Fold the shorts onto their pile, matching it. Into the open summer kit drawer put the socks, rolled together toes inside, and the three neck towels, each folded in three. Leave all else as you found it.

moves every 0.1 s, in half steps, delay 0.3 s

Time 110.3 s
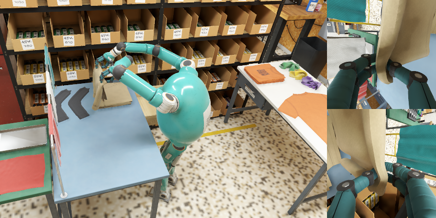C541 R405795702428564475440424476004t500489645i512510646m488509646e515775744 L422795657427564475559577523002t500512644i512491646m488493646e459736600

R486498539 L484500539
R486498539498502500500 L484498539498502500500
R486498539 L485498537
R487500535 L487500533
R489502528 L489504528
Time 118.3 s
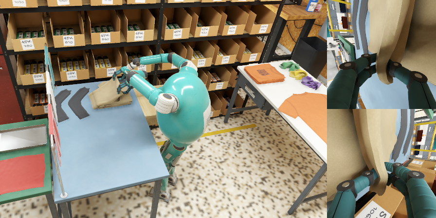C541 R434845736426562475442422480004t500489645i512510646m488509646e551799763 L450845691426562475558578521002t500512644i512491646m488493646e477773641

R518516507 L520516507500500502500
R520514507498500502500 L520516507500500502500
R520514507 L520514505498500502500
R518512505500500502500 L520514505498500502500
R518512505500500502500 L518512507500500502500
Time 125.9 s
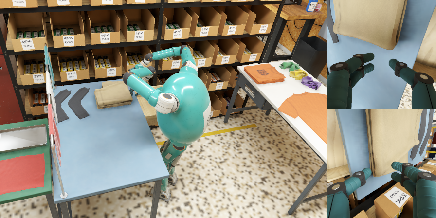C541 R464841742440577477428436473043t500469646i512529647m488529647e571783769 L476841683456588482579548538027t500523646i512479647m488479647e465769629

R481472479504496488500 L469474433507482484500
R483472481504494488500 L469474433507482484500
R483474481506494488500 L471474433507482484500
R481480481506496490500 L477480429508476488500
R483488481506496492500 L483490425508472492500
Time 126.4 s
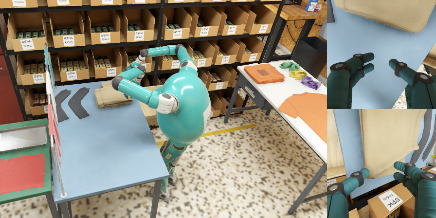C541 R460834737449583479423444468046t500468646i512531647m488531647e562782768 L469834667470594483578534552027t500523646i512479647m488479647e455766611

R483492481508496492500 L487496424508470496500
R483494483508496494500 L489496424508468496500
R483496483506496494500 L489496422508468496500
R485496483506494494500 L489498422508468496500
R483496483508494494500e465490487 L489498422508468496500
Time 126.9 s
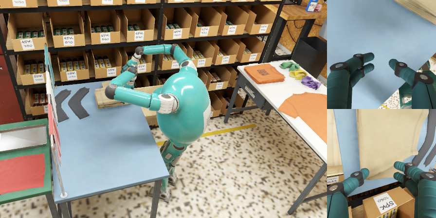C541 R455829731458589482420455461046t500468646i512531647m488531647e549781766 L463830646484598486565521573027t500523646i512479647m488479647e448765581

R483496483508496494500 L489496422508468496500
R483494481506496494500 L489496422508468496500
R485494481506496494500 L489498422508468496500
R483494483508496494500 L489498422508468496500
R483496483508494494500 L491496422506468496500
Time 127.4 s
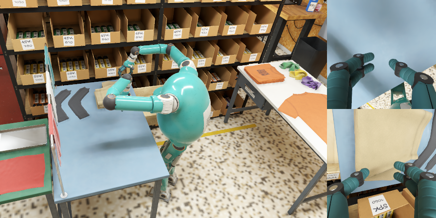C541 R451828727464592485419462455046t500468646i512531647m488531647e540779762 L460829625491599490540512591027t500523646i512479647m488479647e452764555

R485496483508494494500 L491496422508468496500
R485496483506496494500 L489496422508468498500
R483494481506496494500 L489498422508468498500
R483496481508496494500 L493498424508470496500
R485496485508496496500 L509500428506470492500
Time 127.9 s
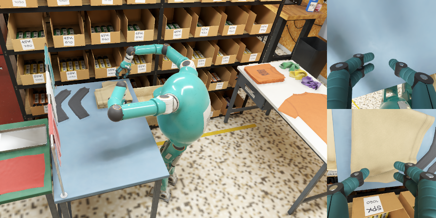C541 R447827722470595489419469450046t500468646i512531647m488531647e533778758 L458828606497600495515505599027t500523646i512479647m488479647e462761534

R487500486508496496500 L527502431506468490500
R488500488508494496500 L537502434506468490500
R487500486508494496500 L542504436504468490500
R487500486508496498500 L542504436504468490500
R485500487508496498500 L542504436506470488500
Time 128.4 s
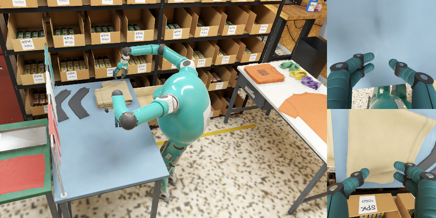C541 R443826718476597495420477444046t500468646i512531647m488531647e523777752 L460828584504600502482498598027t500523646i512479647m488479647e486753513

R487500486508496496500 L542504436506470488500
R487500486508494496500 L544504436506468488500e589472482
R487500486508494496500 L543504434506468490500e590476488
R488498488508496496500 L541504434506470490500e586476495
R487498486508496498500 L541504434504470488500e578476501
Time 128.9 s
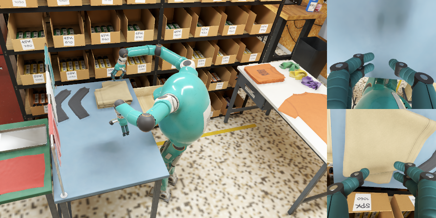C541 R439826714480598501422484439046t500468646i512531647m488531647e517776746 L471829567512599509454497589027t500523646i512479647m488479647e510745506

R488502488508496496500 L540504440504470488500
R492500492 L525502463502482494500
R496498496502498500500 L508500488500494498500
R500502500 L500500500
hold
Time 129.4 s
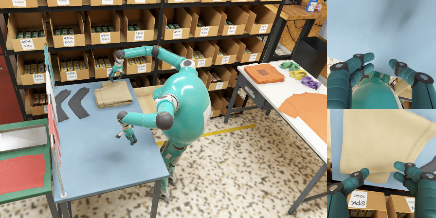C541 R436826711483598507424492435046t500468646i512531647m488531647e512774741 L482830551518597518431499573027t500523646i512479647m488479647e529739506

hold
R502500502
R502500504500502500500 B500500502
R504500506 B500500503
R504500506 B500500504
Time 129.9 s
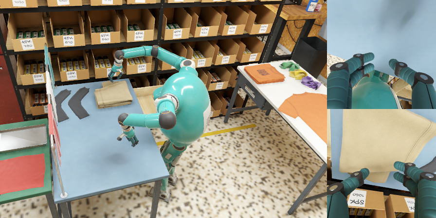C541 R436826711483598507425492435046t500468646i512531647m488531647e512774741 L482830550518597518431500572027t500523646i512479647m488479647e529739506

R506500508500502500500 B500500505
R508500510 B501500506
R510500514500504500500 B501501507
R510500516 L500500500 B501501508
R510500516500504500500 B500500509
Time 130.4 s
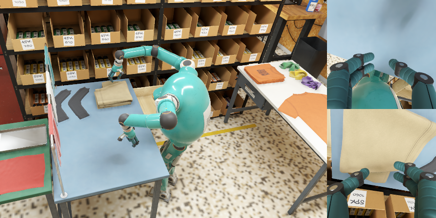C541 R436826711483598508425492435046t500468646i512531647m488531647e512774742 L483830549518597518430500571027t500523646i512479647m488479647e531739506

R512500518500504500500 B500500510
R516500520500504500500 B501501511
R516500520500504500500 B501501512
R516500522500506500500 B501500513
R519500524500506500500 B501500514
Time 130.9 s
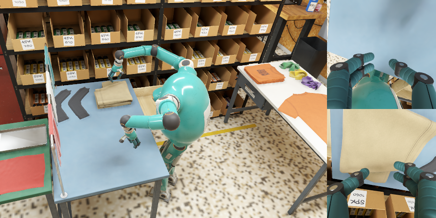C541 R436826711483598508425492435046t500468646i512531647m488531647e511775744 L486830546517597519427500569027t500523646i512479647m488479647e535739505

R521500529500506500500e521492521 B501501515
R521502529500506500500 B501501516
R521500527500508500500 B501501517
R522500530500508498500 B501501518
R524500532500506498500 B501501518
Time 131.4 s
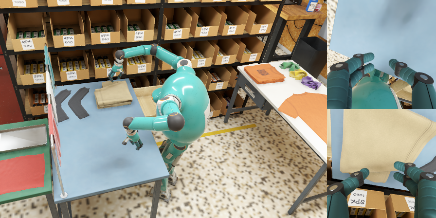C541 R436826712482598508425492435046t500468646i512531647m488531647e509774747 L490830543516597519424500565027t500523646i512479647m488479647e541739503

R525500534500508500500 B501501519
R527500533500508500500 B501501520
R528500536500508500500 B502501520
R527500536500508500500 B502501521
R528500539498510500500 B501501522
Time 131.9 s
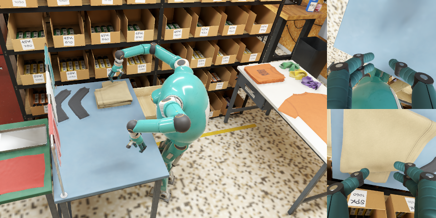C541 R436826711483598508424492435046t500468646i512531647m488531647e507773750 L495830538515597521420500559027t500523646i512479647m488479647e549739502

R530500540500510500500 B501501522
R531498538500508500500 B502501522
R531500539500508498500 B502501523
R530502541500510498500 B501501524
R531500542500510500500 B501501524
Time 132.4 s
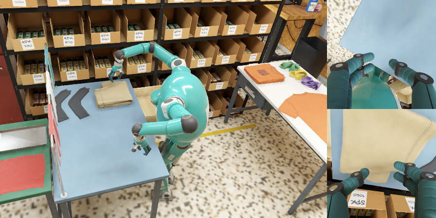C541 R436826711482598508424491435046t500468646i512531647m488531647e506772753 L502830532513597522415500553027t500523646i512479647m488479647e559739501

R535500542500510500500 B502501524
R534500543500510500500 B502501525
R531502543500510500500e541482525 B502501525
R533500542500510500500 B501501525
R534498543500510500500 B501501525
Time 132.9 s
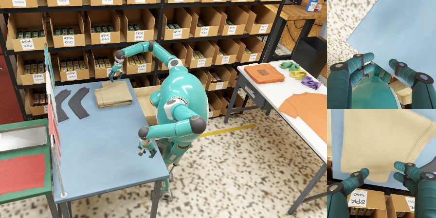C541 R436826711482598508424491435046t500468646i512531647m488531647e504770755 L509830528511597523411500546027t500523646i512479647m488479647e567739501

R534500542500510500500 B502501525
R533500543501510498500 B502501525
R532502543499510497500 B502501526
R533500545498510499500 B502501526
R535498544500510500500 B501501525
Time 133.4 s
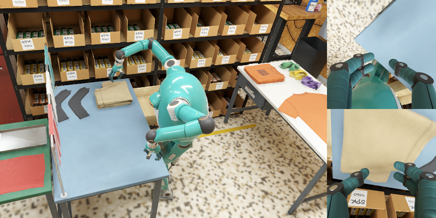C541 R436826711482598508424491435046t500468646i512531647m488531647e502765756 L519830523509597524407500536027t500523646i512479647m488479647e581739503

R533500542500510500500 B501501524
R533500541500510500500 B502502525
R532500542500510500500 B502502525
R532500542501510498500 B502501524
R532500541500510500500 B501501523
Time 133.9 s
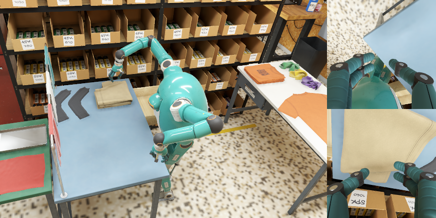C541 R436826712483598507425491435046t500468646i512531647m488531647e502761757 L527830520507597525404500528027t500523646i512479647m488479647e590739505

R531500542500510500500 B501501523
R530500540500510500500 B501501523
R530500538500510500500 B502501523
R530500537501508498500 B502501522
R528500537501508498500 B502501522
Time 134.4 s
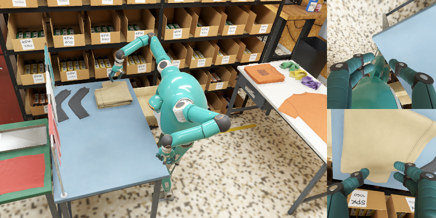C541 R436826712482598507424491435046t500468646i512531647m488531647e502753755 L537830517504597525402500518027t500523646i512479647m488479647e602739508

R526500536500508500500 B501501521
R527500535500508500500 B501501520
R527500534500508500500 B501501519
R525500533500508500500 B501501519
R522500531500508500500 B501501518
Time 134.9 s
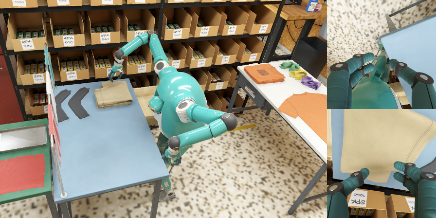C541 R436826711483598508425492435046t500468646i512531647m488531647e502746751 L546830515502597525401500510027t500523646i512479647m488479647e610739512

R521500528500508500500 B501500517
R522500527498506499500 B501500516
R521500527499506499500 B501501516
R520500526500506500500 B501501515
R518498522500506500500 B501501513
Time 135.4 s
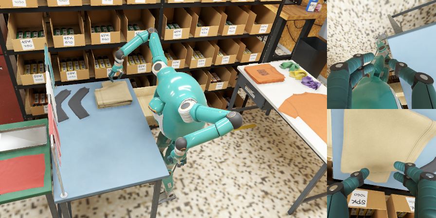C541 R436826711483598508424492435046t500468646i512531647m488531647e502741748 L553830514501597526400500503027t500523646i512479647m488479647e618739516

R516500521500504500500 B501500512
R516500521500504500500e523496502 B501500512
R513500518500504500500 B501500511
R511500517500504500500 B501501510
R511500514500504500500 B500501509
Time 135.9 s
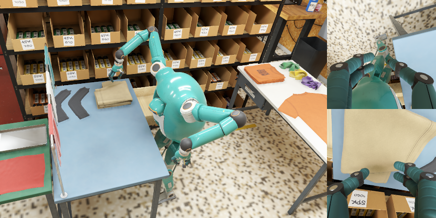C541 R436826711483598507424492435046t500468646i512531647m488531647e503737745 L558830514499597526400500499027t500523646i512479647m488479647e622739518

R510500513500504500500 B500501507
R508500512 B500500506
R507500510500502500500 B501500505
R505500509 B501500505
R504500504 B500500504
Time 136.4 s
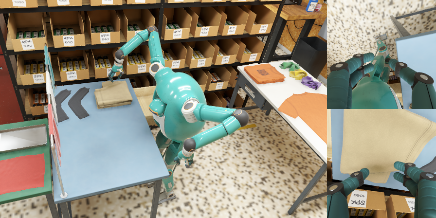C541 R436826711483598507424491435046t500468646i512531647m488531647e503736743 L562830514498597525400500495027t500523646i512479647m488479647e626739520

R503500503
R503500503500502500500
hold
hold
hold
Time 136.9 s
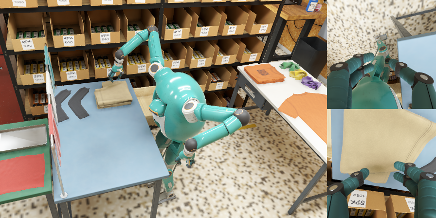C541 R436826711483598507425491435046t500468646i512531647m488531647e503735742 L563830514498597525400500494027t500523646i512479647m488479647e627739521

hold
hold
E490500
E467500
E435500
E402500
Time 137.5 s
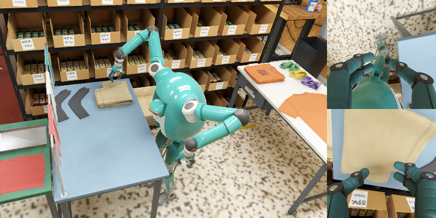C541 R436826711483598507424491435046t500468646i512531647m488531647e503735742 L563830514498597525400500494027t500523646i512479647m488479647e627739521

E375500
E359500
E355500
E364500
E384500
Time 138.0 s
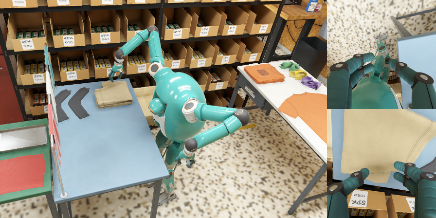C541 R436826711483598507424491435046t500468646i512531647m488531647e503735742 L563830514498597525400500494027t500523646i512479647m488479647e627739521

E415500
E450500
hold
hold
hold
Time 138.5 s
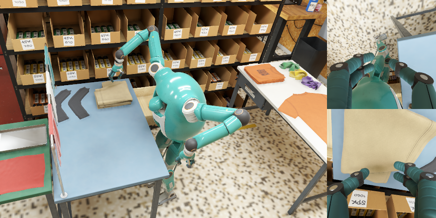C541 R436826711483598507424491435046t500468646i512531647m488531647e503735742 L563830514498597525400500494027t500523646i512479647m488479647e627739521

hold
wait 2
B500500502
B502501512
B505502529
B508502545
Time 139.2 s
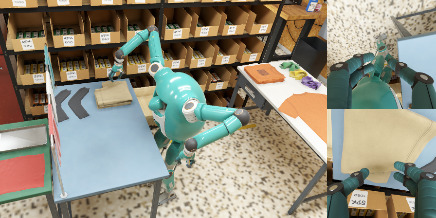C541 R436826711483598507424491435046t500468646i512531647m488531647e503735742 L563830514498597525400500494027t500523646i512479647m488479647e627739521

B510503556
B510503559
B509503553
B507502539
B504501521
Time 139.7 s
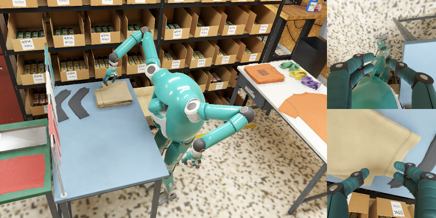C541 R424826694482598505433491427046t500468646i512531647m488531647e487735733 L574830514495597525402500482027t500523646i512479647m488479647e637739529

hold
hold
hold
hold
hold
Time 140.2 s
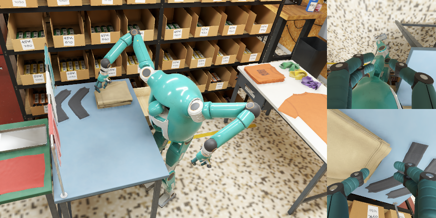C541 R414826676482598503442492419046t500468646i512531647m488531647e472735722 L585830515492597524405500470027t500523646i512479647m488479647e645739537

R476506507500498502500
R453512515500494502500
R445514517502494502500
R445514517502494504500
R445514517502494504500
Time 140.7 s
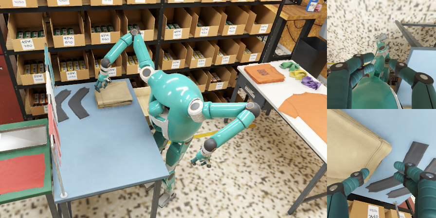C541 R411827677481598503443491418046t500468646i512531647m488531647e470736722 L585830515492597524405500470027t500523646i512479647m488479647e645739537

R445514517500494504500
R445514517500494504500
R443512517502492506500
R445512517502492506500
R445514517500494504500
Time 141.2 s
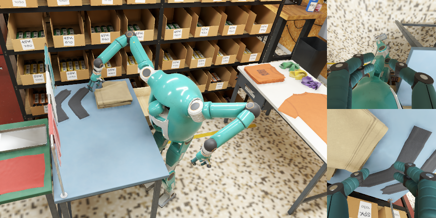C541 R396831682478598503448491415046t500468646i512531647m488531647e462740720 L585830515492597524405500470027t500523646i512479647m488479647e645739537

R445514517500494504500
R445514517502494504500
R445514517502494504500
R445514517500494504500
R447518517500494504500
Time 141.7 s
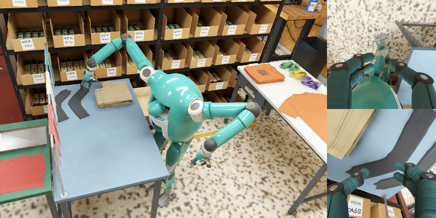C541 R381834687475597502454490412046t500468646i512531647m488531647e454746717 L585830515492597524405500470027t500523646i512479647m488479647e645739537

R449524517502494504500
R449526517502494504500
R449526517500494504500
R449526517500494504500
R449528517502494504500
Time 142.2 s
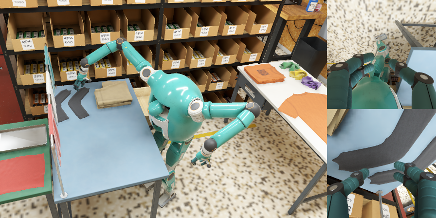C541 R367840691472596502459490409046t500468646i512531647m488531647e446753713 L585830515492597524405500470027t500523646i512479647m488479647e645739537

R449528517502494504500
R449526517502492504500
R449526517500492504500
R451528517500494502500
R451530517502496502500
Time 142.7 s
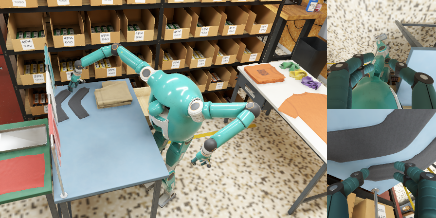C541 R353847696469595501465490407046t500468646i512531647m488531647e438764707 L585830515492597524405500470027t500523646i512479647m488479647e645739537

R453532515502496504500
R463532512
R473530510
R476526507
R484518505
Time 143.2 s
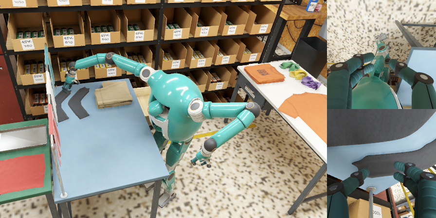C541 R340855700468595500470489405046t500468646i512531647m488531647e430780696 L585830515492597524405500470027t500523646i512479647m488479647e645739537

hold
R498500502
hold
hold
hold
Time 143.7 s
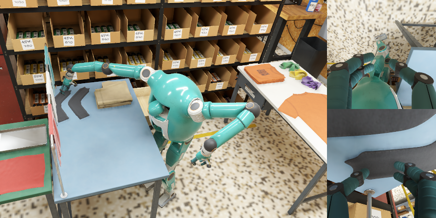C541 R336860702468595500470489405046t500468646i512531647m488531647e427788687 L585830515492597524405500470027t500523646i512479647m488479647e645739537

R498506504500500502500
R500514506502500506500
R500518506502500508500
R500514506502502508500
R500516504502502508500
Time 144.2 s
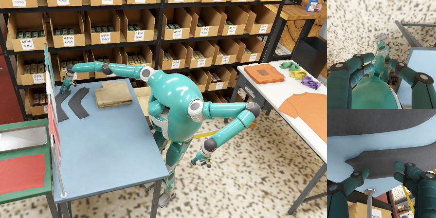C541 R336861702466594501470490405046t500468646i512531647m488531647e427788689 L585830515492597524405500470027t500523646i512479647m488479647e645739537

R500514504502500506500
R500508504
hold
hold
hold
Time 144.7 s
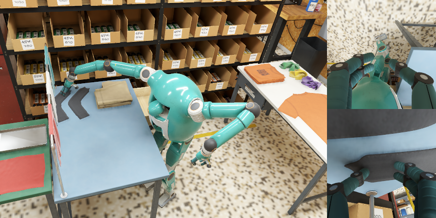C541 R336865704460592503470490405046t500468646i512531647m488531647e429787693 L585830515492597524405500470027t500523646i512479647m488479647e645739537

R500502498
R500504498
R500506500
R500508500
hold
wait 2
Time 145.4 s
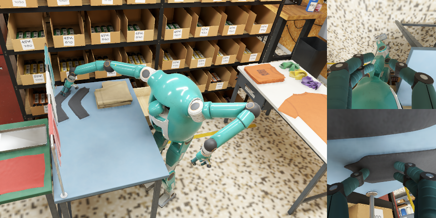C541 R336865704460592503470490405045t500469645i512531647m488531647e429788693 L585830515492597524405500470027t500523646i512479647m488479647e645739537

hold
Rt500498501
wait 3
Rt500504500i500495500m500495500
Rt500505500
Ri500495500m500495500
Rt500505500i500495500m500495500
Rt500505500i500495500m500495500
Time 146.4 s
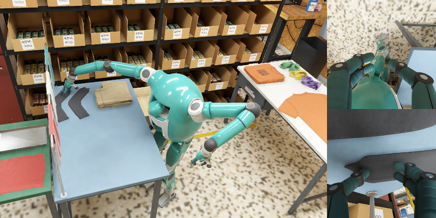C541 R336865704460592503470491405043t500469645i512530647m488529647e429788693 L585830515492597524405500470027t500523646i512479647m488479647e645739537

Ri500495500m500495500
Rt500504500i500495500m500495500
Rt500504500i500495500m500495500
Rt500504500i500495500m500495500
R502508500500500500500t500504500i500495500m500495500
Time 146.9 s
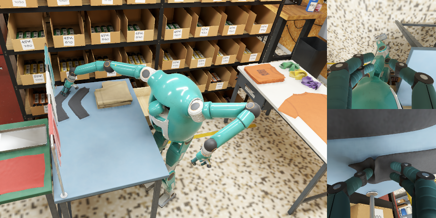C541 R336865704460592503470490405029t500476645i512523647m488522647e429788693 L585830515492597524405500470027t500523646i512479647m488479647e645739537

Rt500504500i500495500m500495500
Rt500504500i500495500m500495500
Rt500504500m500495500
Rt500504500i500496500m500495500
Rt500504500i500496500m500495500
